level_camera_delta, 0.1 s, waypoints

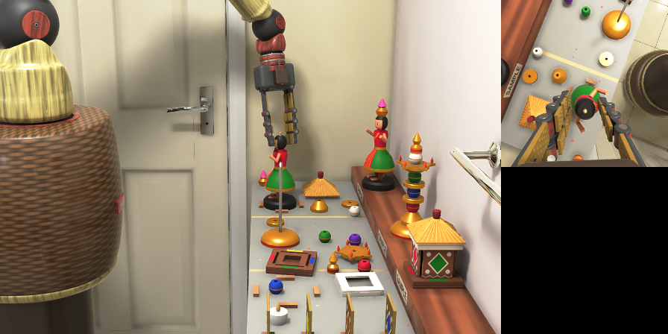R 73 411 1676, 11 96 -25, -92 0 -39, 41. Camera 591, 0 28 96, 100 1 0

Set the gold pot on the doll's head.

R500496501499500501503
